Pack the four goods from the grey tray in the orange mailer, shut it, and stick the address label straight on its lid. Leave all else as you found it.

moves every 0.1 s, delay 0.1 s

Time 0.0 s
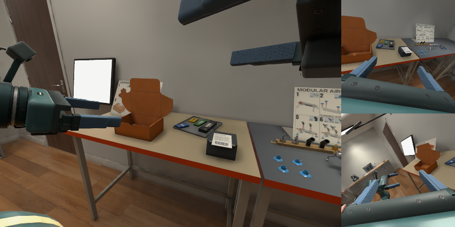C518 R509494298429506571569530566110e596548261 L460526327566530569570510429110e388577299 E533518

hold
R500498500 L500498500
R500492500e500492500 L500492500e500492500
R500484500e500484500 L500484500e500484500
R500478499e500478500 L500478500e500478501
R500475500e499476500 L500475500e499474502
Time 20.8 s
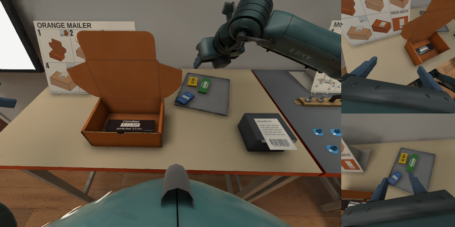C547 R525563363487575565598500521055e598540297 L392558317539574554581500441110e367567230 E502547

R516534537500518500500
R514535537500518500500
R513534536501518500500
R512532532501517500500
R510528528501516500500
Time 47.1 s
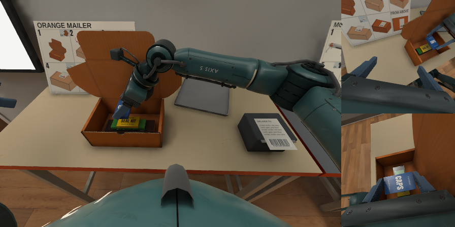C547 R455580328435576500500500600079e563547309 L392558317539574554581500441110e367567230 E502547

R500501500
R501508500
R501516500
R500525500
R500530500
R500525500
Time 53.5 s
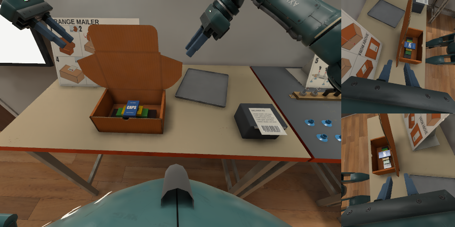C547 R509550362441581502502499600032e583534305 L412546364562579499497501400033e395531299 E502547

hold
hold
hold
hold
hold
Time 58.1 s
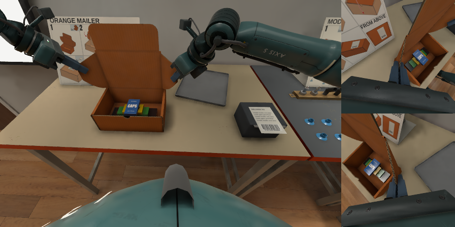C547 R497570352456580541568499574002e590538301 L421565356547578540564501423002e371549269 E502547

R492501494499518500500 L507502494500483500500
R491500495500518500500e483488507 L507502494500483499500
R491500495500518500500e478488508 L508502494500483499500
R491500496500518500500e478493508 L508502495500483499500
R490500496500517500500 L508503495501483499500
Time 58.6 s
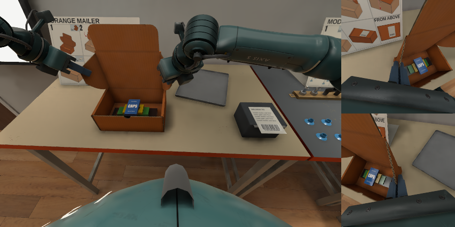C547 R494570349473579555589499546002e582533305 L425566353531578555587501450002e369547265 E502547

R490500496500517500500 L509503496501483499500
R490500497500518500500 L509503496501483499500
R490500498500517500500 L509503497501483499500
R490500498501517500500 L509503498501484499500
R490500498501516501500 L508503498501485499500
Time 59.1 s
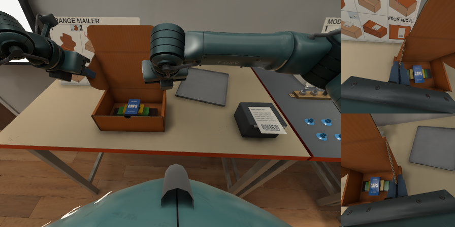C547 R489571347492578563599499513002e568531308 L429566351510576565599501483002e371548269 E502547

R492500499501511501500 L507502499501489499500
R495500500500506500500 L505502500501494499513
R497499500500503500500 L503501500500498499500
hold
L500500501500500500500
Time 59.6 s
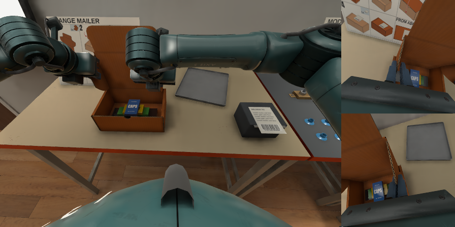C547 R486571347504576564600501493002e559531309 L432567350499574567600500501015e374550274 E502547

L500500501500500500500
L502500500498501500500
R499500499 L504501499496503500500
R499502497504500500500 L504503496497507501503
R499505495509499499500 L503506493500510500505
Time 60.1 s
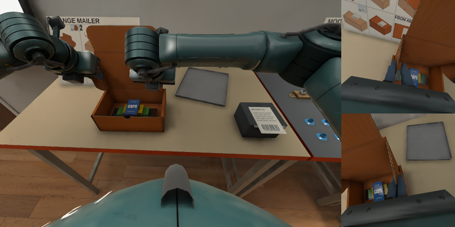C547 R486571346504576565600501493002e559531309 L433567349501577564600500498015e374550275 E502547

R499508493514499499500 L502509490502513499500
R499510491517499499500 L501512488503516499503
R499512491519499498500e489499500 L501514488504517499500
R499512492519499498500e483490499 L500514489505517499500e486491467
R499512494518498497500e481488499 L500514489504517498500
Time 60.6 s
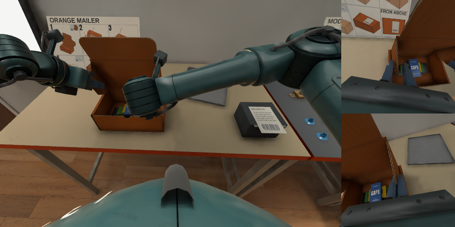C547 R486576342504554584600502494002e557531310 L434572344520573566596500471024e368549263 E502547

R500511495517498497500e480490499 L500513491503515497500
R500510496513498498500e481493498 L501511494502511498500
R500506497509498498500e486494498 L500506496502507499500
R499502499e493497499 L498499494501504499500
Re495498499 L495491490
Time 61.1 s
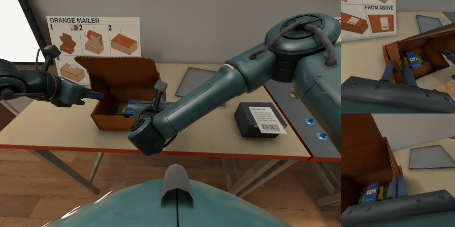C547 R486581340502533594600501497002e548527309 L433578340535569564588500452025e364545251 E502547

L493484486500502500500
L491480484499504502500
L493477486498509503500
L496475489498513504511
L498471490498515504500
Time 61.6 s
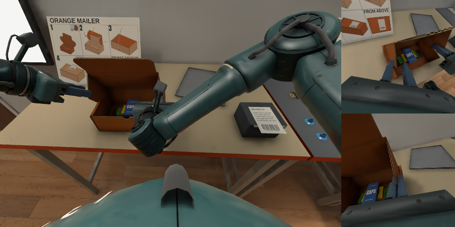C547 R486581340501534594600501498002e547526309 L430568333539570559582502443024e363540242 E502547

L499467490497516505520
L501465491497517505500
L504464492498517505530
L506465495498517505500
L508466500497517506530
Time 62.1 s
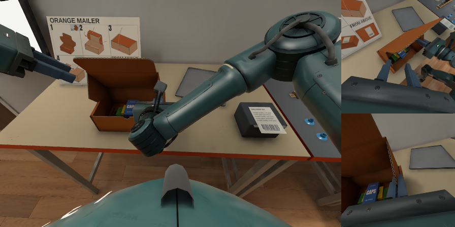C547 R486581340501534594600501498002e547526309 L431549328549576542561505421042e364541250 E502547

L513469508497516506500
L517473516498516505524
L520480523498516505500
L522487527498517505500
L521496527497517505500
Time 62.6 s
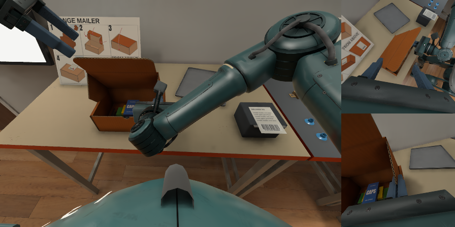C547 R486581340501534594600501498002e547526309 L439534335552583521532504405080e375540278 E502547

L518504525497516505500e527487528
L514509521498516505500e521487519
L510511517499514504500e518487516
L507511513499510503500e512492509
L504509509499506502500e509495507
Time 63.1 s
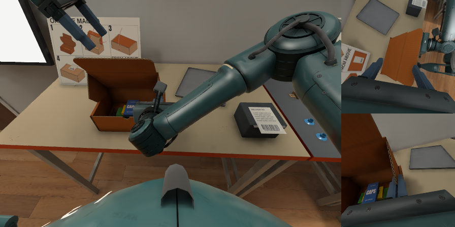C547 R486582340501534594600501498002e547526309 L447538347548588501502500400080e390534294 E502547

L501505504500503501500e503498502
hold
L500500500
L500500500500500500500
L500500500
L500500500
